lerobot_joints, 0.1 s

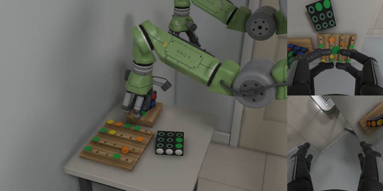R joints 9 -26 85 55 118 150 59, 460 -260 967, 0 0 -100, 65 76 0, 126, tips 18 -74 147, 18 74 147, -18 74 147, -18 -74 147. L joints -9 -28 80 56 43 -125 -40, 491 139 929, 15 0 -99, 4 100 0, 17, tips 19 18 131, 18 -15 130, -18 -10 128, -18 9 128. Torso joints 750. Base. Camera 156 949 1518, 31 -80 -52, -94 -35 -2
{"right_j1.pos": 9.4, "right_j2.pos": -25.7, "right_j3.pos": 84.5, "right_j4.pos": 55.1, "right_j5.pos": 117.8, "right_j6.pos": 150.5, "right_j7.pos": 59.3, "right_grip.pos": 100, "right_thumb_x.pos": 18.4, "right_thumb_y.pos": -73.8, "right_thumb_z.pos": 146.7, "right_index_x.pos": 18.4, "right_index_y.pos": 73.7, "right_index_z.pos": 146.7, "right_middle_x.pos": -18.4, "right_middle_y.pos": 73.7, "right_middle_z.pos": 146.7, "right_ring_x.pos": -18.4, "right_ring_y.pos": -73.7, "right_ring_z.pos": 146.7, "left_j1.pos": -8.8, "left_j2.pos": -28.0, "left_j3.pos": 80.5, "left_j4.pos": 56.4, "left_j5.pos": 42.7, "left_j6.pos": -125.1, "left_j7.pos": -40.1, "left_grip.pos": 13, "left_thumb_x.pos": 18.5, "left_thumb_y.pos": 17.5, "left_thumb_z.pos": 130.7, "left_index_x.pos": 18.4, "left_index_y.pos": -15.2, "left_index_z.pos": 130.4, "left_middle_x.pos": -18.4, "left_middle_y.pos": -9.8, "left_middle_z.pos": 128.0, "left_ring_x.pos": -18.4, "left_ring_y.pos": 9.1, "left_ring_z.pos": 127.9, "t1.pos": 749.7, "forward.pos": 0.0, "left.pos": 0.0, "turn_left.pos": 0.0}

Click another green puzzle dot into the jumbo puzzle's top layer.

{"right_j1.pos": 9.3, "right_j2.pos": -25.7, "right_j3.pos": 84.5, "right_j4.pos": 55.1, "right_j5.pos": 117.8, "right_j6.pos": 150.5, "right_j7.pos": 59.3, "right_grip.pos": 100, "right_thumb_x.pos": 18.4, "right_thumb_y.pos": -73.8, "right_thumb_z.pos": 146.7, "right_index_x.pos": 18.4, "right_index_y.pos": 73.6, "right_index_z.pos": 146.7, "right_middle_x.pos": -18.4, "right_middle_y.pos": 73.6, "right_middle_z.pos": 146.7, "right_ring_x.pos": -18.4, "right_ring_y.pos": -73.6, "right_ring_z.pos": 146.7, "left_j1.pos": -14.4, "left_j2.pos": -35.7, "left_j3.pos": 81.7, "left_j4.pos": 61.1, "left_j5.pos": 41.1, "left_j6.pos": -123.3, "left_j7.pos": -35.7, "left_grip.pos": 2, "left_thumb_x.pos": 18.5, "left_thumb_y.pos": 11.5, "left_thumb_z.pos": 127.6, "left_index_x.pos": 18.4, "left_index_y.pos": -7.2, "left_index_z.pos": 126.6, "left_middle_x.pos": -18.4, "left_middle_y.pos": -7.3, "left_middle_z.pos": 127.3, "left_ring_x.pos": -18.4, "left_ring_y.pos": 7.0, "left_ring_z.pos": 127.1, "t1.pos": 749.6, "forward.pos": 0.0, "left.pos": 0.0, "turn_left.pos": 0.0}
